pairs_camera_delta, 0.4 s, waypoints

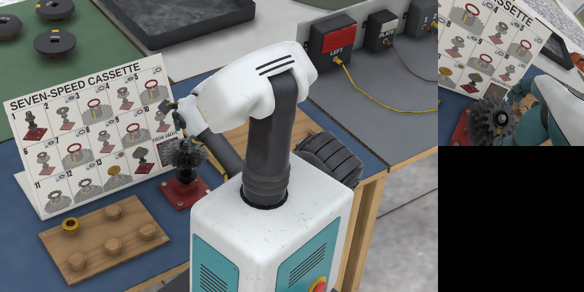R -78 -25 1751, -8 75 65, -35 -63 69, 67, tips 15 6 125, 24 87 126, 6 88 125, -10 41 64, -22 40 58. Base. Camera 1296, 3 -76 -65

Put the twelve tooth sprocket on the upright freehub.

position x=+0 y=-8 z=-6 rotation rx=-0.1 ry=+0.0 rz=-0.1 grip=-1 thumb thumb_x=+0 thumb_y=+0 thumb_z=+0 index index_x=+0 index_y=+0 index_z=+0 middle middle_x=+0 middle_y=+0 middle_z=+0 ring ring_x=+0 ring_y=-1 ring_z=+2 little little_x=+1 little_y=-1 little_z=+2 | base forward=+0 left=+0 turn_left=+0.0
